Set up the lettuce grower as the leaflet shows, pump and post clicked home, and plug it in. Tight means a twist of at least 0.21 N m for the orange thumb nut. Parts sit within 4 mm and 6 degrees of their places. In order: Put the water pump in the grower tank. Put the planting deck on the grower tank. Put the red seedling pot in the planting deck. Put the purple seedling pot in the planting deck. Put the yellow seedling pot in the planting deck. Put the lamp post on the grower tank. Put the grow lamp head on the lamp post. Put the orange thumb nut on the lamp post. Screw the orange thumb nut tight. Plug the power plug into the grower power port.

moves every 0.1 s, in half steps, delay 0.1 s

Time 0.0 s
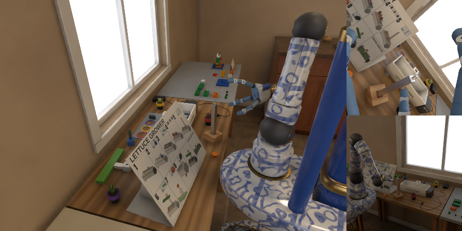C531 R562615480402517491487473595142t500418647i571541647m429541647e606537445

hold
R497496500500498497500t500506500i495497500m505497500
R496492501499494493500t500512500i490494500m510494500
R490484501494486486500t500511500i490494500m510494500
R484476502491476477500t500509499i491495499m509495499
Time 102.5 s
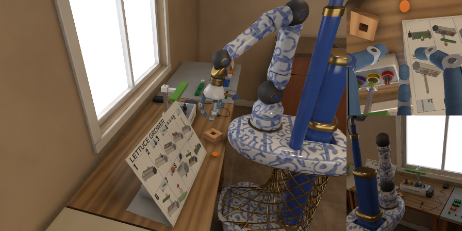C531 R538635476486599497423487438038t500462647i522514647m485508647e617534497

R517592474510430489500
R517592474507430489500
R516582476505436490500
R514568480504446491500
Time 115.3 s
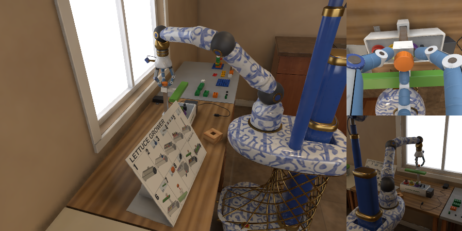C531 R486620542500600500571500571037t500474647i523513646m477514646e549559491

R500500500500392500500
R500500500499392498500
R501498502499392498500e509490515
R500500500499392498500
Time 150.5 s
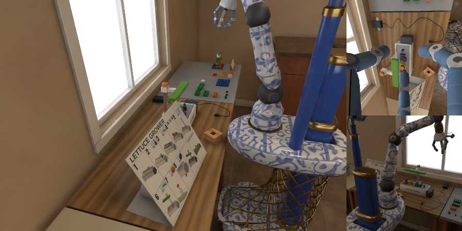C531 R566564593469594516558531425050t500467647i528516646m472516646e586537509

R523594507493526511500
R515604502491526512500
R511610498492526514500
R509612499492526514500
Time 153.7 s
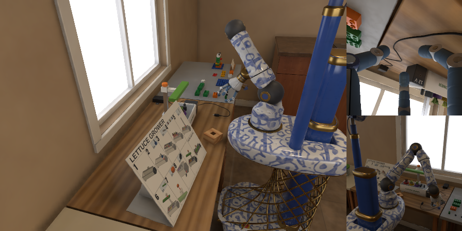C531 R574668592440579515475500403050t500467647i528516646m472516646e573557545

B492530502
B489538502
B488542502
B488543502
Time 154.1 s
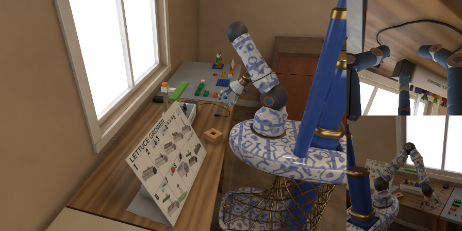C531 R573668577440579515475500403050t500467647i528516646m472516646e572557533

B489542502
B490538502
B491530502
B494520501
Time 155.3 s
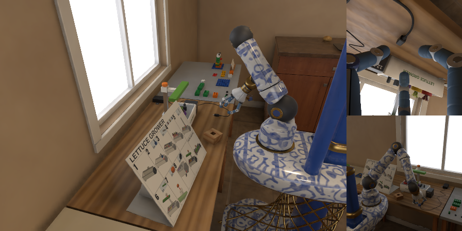C531 R571668555440579514476500403050t500467647i528516646m472516646e571557508

hold
hold
hold
Rt500499500i492495502m508495502
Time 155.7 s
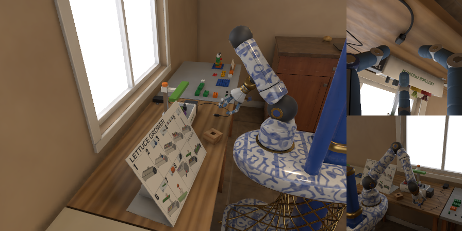C531 R570668555440579514477500403050t500467647i528516646m472516646e570557508

hold
Ri492495502m508495502
Ri490495500m510495500
Ri489494499m511494499
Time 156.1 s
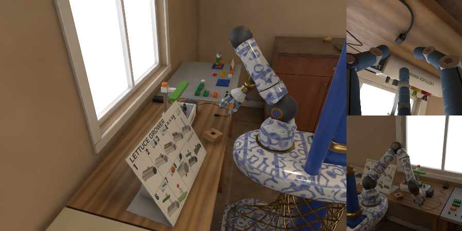C531 R570668555440579514477500403038t500466647i521512649m479512649e570557508

Ri489494498m511494498
hold
hold
hold
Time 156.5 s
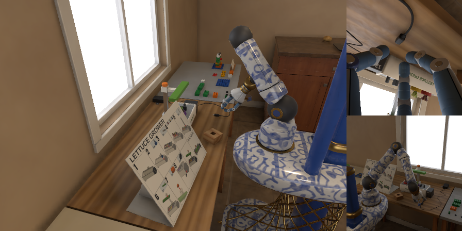C531 R570668555440579514477500403021t500466647i509505647m491505647e570557508

R494506501500502500500
R485516502500504500500
R473532505500508500500
R465542507502510499500
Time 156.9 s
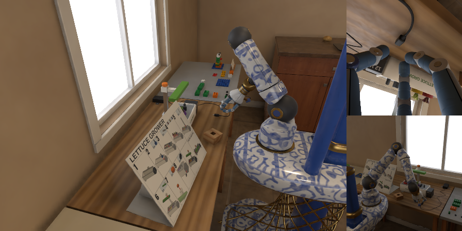C531 R568670555440579515475500403019t500466647i508505647m492505647e569558508

R468546505
R475540505
R486530504500502500500
R496520500
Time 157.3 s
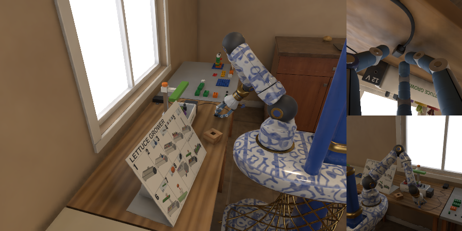C531 R561680556441579518471500404019t500466647i508505647m492505647e565564511

R500508500
Ri502500501
Ri504501502
Ri506501502
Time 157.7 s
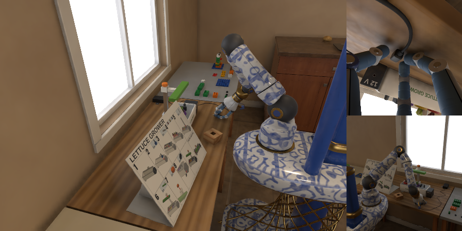C531 R561681556441579518471500404018t500466647i506505646m491505647e564566512

Ri508502503
R500504500i510502503
R500508500i512502504
Ri513503505
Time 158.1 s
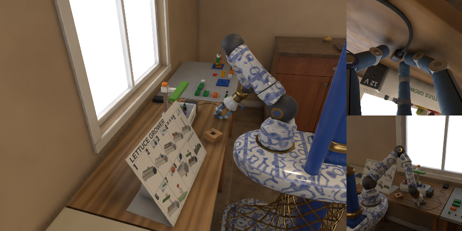C531 R561681556441579518471500404018t500466647i506504645m491505647e564566512

Ri516503506
Ri519504507
Ri520504507
Rt500503500i501500502m503498500
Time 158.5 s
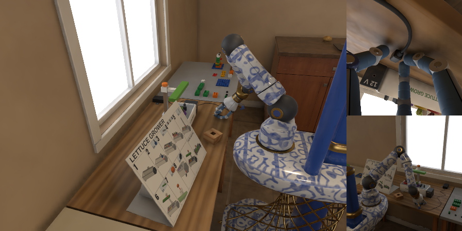C531 R561681556441579518471500404018t500466647i506504645m491505647e564566513

Rt500505500i499499502m505497500
Rt500505500
Rt500505500i499498502
Rt500505500i500499501
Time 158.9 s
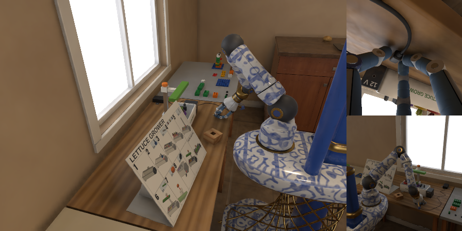C531 R561682556441579518471500404013t500471647i503503646m491503649e564566513

Rt500505500
Rt500506500
Rt500501499
Rt500515494i484489488m523489485
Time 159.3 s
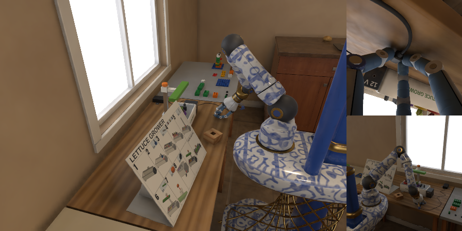C531 R561682556441579518470500404010t500475647i503503646m491503649e564566513

Rt500528485i469481470m538480466
Rt500536476i462477453m545477448
R500498500t500535477i462478454m544478449
R500492500m544478449
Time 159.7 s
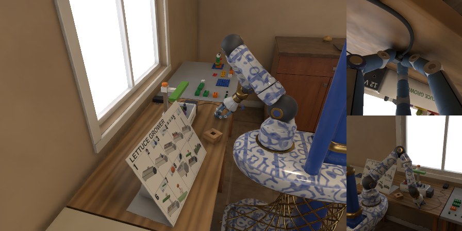C531 R561682556441579518471500404005t500478645i501501645m492501648e564566513

R492476507t500532480i465478459m543479453e498486485
R481464516t500526486i469481468m539481463e498478476
R457470537t500524487i471482472m536482467e491490480
R441486553
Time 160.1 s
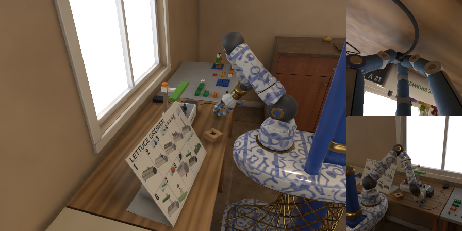C531 R558677559442579518470500404005t500478645i501502645m492501648e563564510

R453498539
Rt500528484i468480466m540480461
R498498501t500527485i468480467m539481462
Rt500524488i471482472m537482467
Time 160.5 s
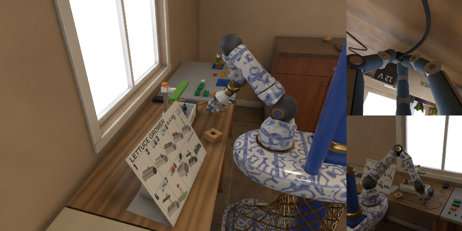C531 R551676565442579518471500404005t500478645i501502645m492501648e561565509

hold
R496498500501498502500t500525487
R491498501
R481498504500496500500
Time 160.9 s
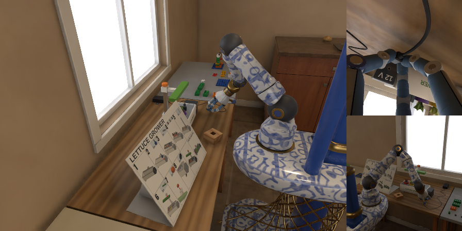C531 R550676565441579518471500404005t500478645i501502645m492501648e561565509

R474496506498494501500
R466494506499492503500
R462494506499492503500
R463494508499494503500
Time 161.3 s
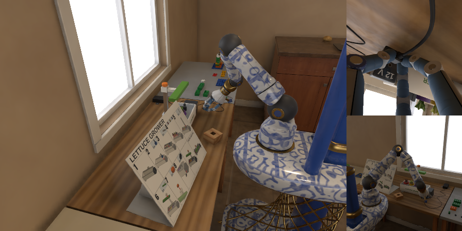C531 R544675566439578515476499403005t500478645i501502645m492501648e560565508

R469496507499494503500
R475496505
R480498505
R481500504501500502500t500526486i469481469m538481464
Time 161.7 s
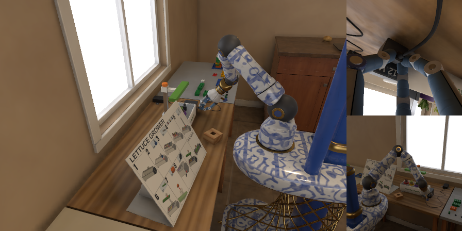C531 R538674567438578512479498402005t500478645i501502645m492501648e559566508

R478502506t500530483i466480463m541479458e489508497
R475504508t500533480i464478458m543478452e486510496
R473506509t500534478i463477455m544477449
R476506507
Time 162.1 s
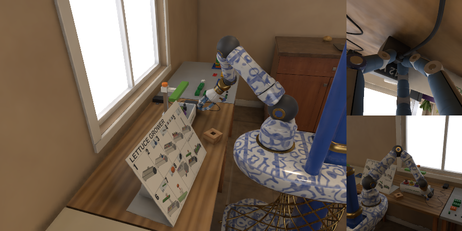C531 R536674568438577512479499402005t500479645i501502645m493502648e558567507

R475504508
hold
hold
hold
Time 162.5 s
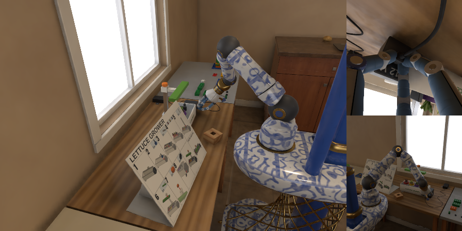C531 R536674568438577513478498402004t500480644i502503645m493502648e558567507

R484502505
R490500503
R496496500
R502494499
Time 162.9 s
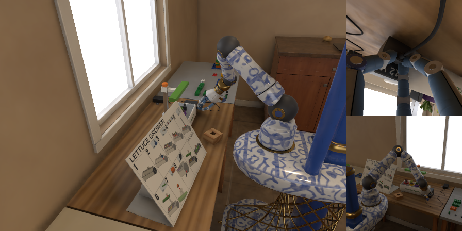C531 R536674568438577512479498402004t500479644i501502645m493502648e558567508

R502494499
hold
hold
Rt500499498i489492490m518492487
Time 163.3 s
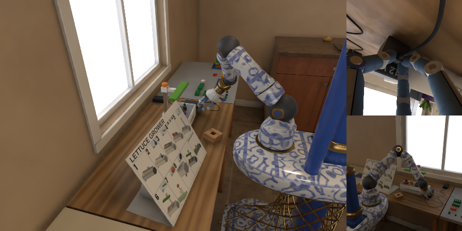C531 R536674568438577512479499402005t500479645i501502645m493502648e558566508

Rt500480499i509504501m499503498
Rt500481498
Rt500480499i506504502
Rt500498501m499502500
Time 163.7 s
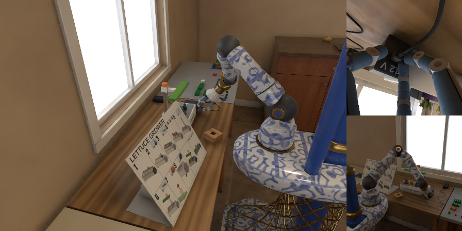C531 R536673568437577512479499402022t500461643i508505646m492504646e558566507

Rt500506503
Rt500509503
hold
hold
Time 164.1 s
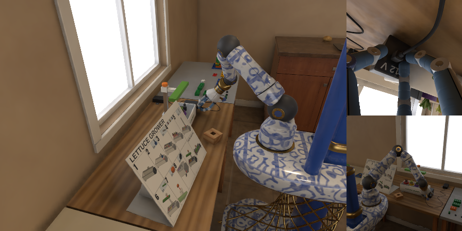C531 R537673568437577512479499402022t500465646i510506647m492505646e558566508

hold
hold
R502498496t500506500i515508500m484509500
R506494494t500501500i519511500m479512500
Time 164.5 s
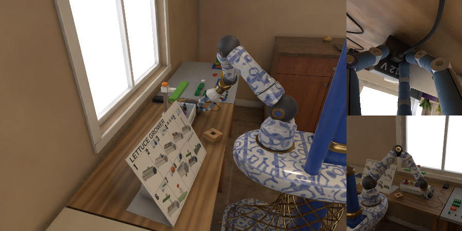C531 R537673568437577512479499402021t500466647i510506647m491505646e558566508

R514484492t500493500i522513500m477513500
R520470491t500486500i519511500m480511500
R525456492502498499500t500486500i515509500m485509500
R533446497503494498500
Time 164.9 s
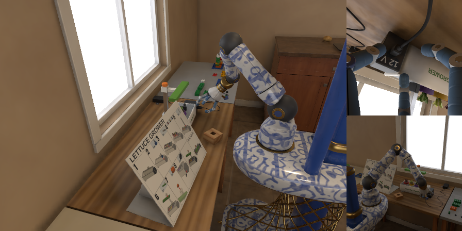C531 R540669566437577513479499402065t500458647i535520647m465520647e560563506

R545432506510486497500m495503500
R555420514514480496500e537462480
R559412518519476496500e540464481
R559410518520474495500e541466483
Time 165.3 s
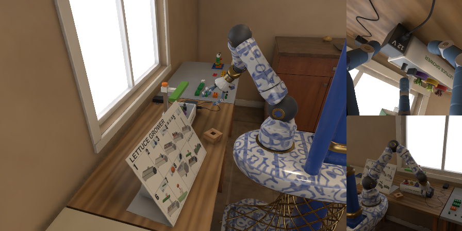C531 R550654568438577512490508401079t500453647i541524647m459524646e568555502

R557416518519474496500
R549428516517478497500
R533452513511484498500
R520470507506490499500
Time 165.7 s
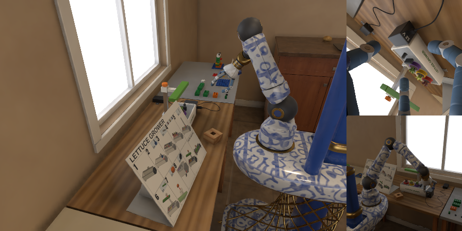C531 R561637571438577513507522403079t500452647i541524647m459524646e576548498

R509486504
hold
hold
hold
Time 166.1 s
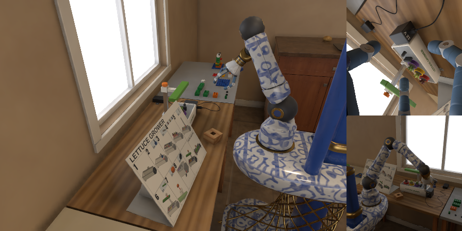C531 R563635572437577512510523403079t500452647i541524647m459524646e578547498

hold
hold
hold
hold
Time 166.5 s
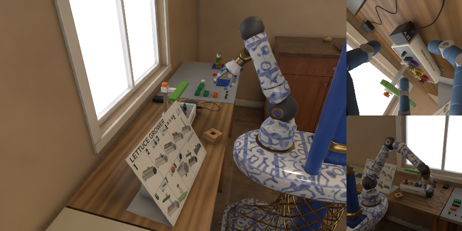C531 R563635572437577512510523403079t500452647i541524647m459524646e578547498

hold
hold
hold
hold
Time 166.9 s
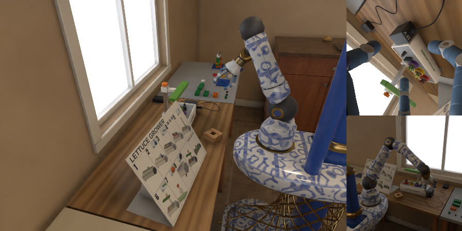C531 R563635572437577512510523403079t500452647i541524647m459524646e578547498

hold
hold
hold
hold
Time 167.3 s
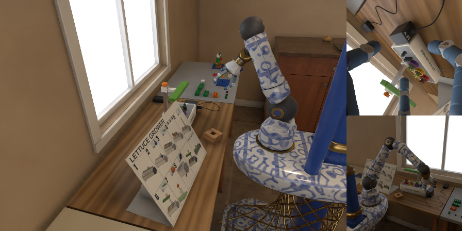C531 R563635572437577512510523403079t500452647i541524647m459524646e578547498

done
